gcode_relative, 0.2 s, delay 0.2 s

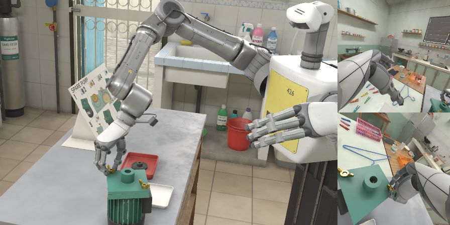R 671 -43 171, 0 -1 -100, 91 41 0, 15, tips 16 37 133, 25 71 135, 6 63 136, -11 44 65. L 434 415 489, 53 -58 -62, -84 -43 -32, 104, tips 9 10 133, 25 -112 135, 7 -113 135, -11 -113 131. Base. Camera 855 1054 818, -29 -88 -38, -96 29 6

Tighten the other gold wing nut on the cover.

T1 G91 G1 X1.3 Y-2.0 Z0.6 A-0.2 B-0.2 C0.0 S0.3
T1 M100 (index) 0.4 -1.6 -0.6
T1 M100 (middle) 0.0 -1.0 -0.4
T1 M100 (ring) 0.0 0.9 -1.5
